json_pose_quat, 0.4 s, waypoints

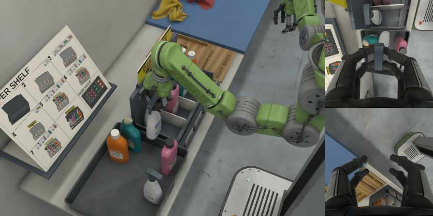R 250 -538 211, 0 0 -100, -70 71 0, 50, tips 19 -33 146, 18 33 147, -18 33 147, -18 -33 146. L 557 224 336, 20 -1 -98, -98 3 -20, 15, tips 18 15 146, 18 -15 145, -18 -14 146, -18 16 146. Base. Camera 200 914 1311, 26 -55 -79, -91 -42 0
{"right": {"position": [0.250, -0.538, 0.211], "rotation": [0.002, 0.380, -0.925, 0.000], "gripper": 0.050, "thumb": [0.019, -0.033, 0.146], "index": [0.018, 0.033, 0.147], "middle": [-0.018, 0.033, 0.147], "ring": [-0.018, -0.033, 0.146]}, "left": {"position": [0.557, 0.224, 0.336], "rotation": [0.070, -0.691, 0.716, -0.074], "gripper": 0.015, "thumb": [0.018, 0.015, 0.146], "index": [0.018, -0.015, 0.145], "middle": [-0.018, -0.014, 0.146], "ring": [-0.018, 0.016, 0.146]}, "base": [0.000, 0.000, 0.000]}

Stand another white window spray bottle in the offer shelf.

{"right": {"middle": [-0.018, 0.033, 0.146]}, "left": {"position": [0.568, 0.129, 0.309], "rotation": [0.066, -0.695, 0.712, -0.075], "gripper": 0.000, "thumb": [0.018, -0.016, 0.127], "index": [0.018, 0.026, 0.118], "middle": [-0.018, 0.029, 0.116], "ring": [-0.018, -0.026, 0.118]}}
